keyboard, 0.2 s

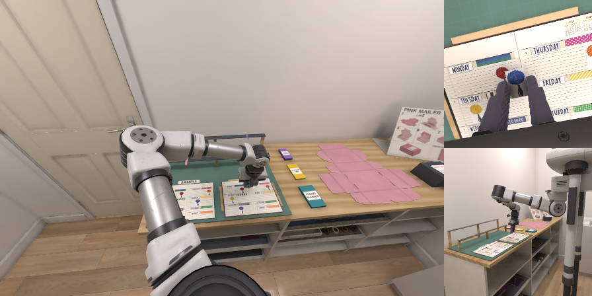R 124 570 435, -2 98 20, 100 0 9, 22. Base. Camera 1477, 0 63 78, 100 0 0

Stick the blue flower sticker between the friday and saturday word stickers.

> d39 f11 s26 x2
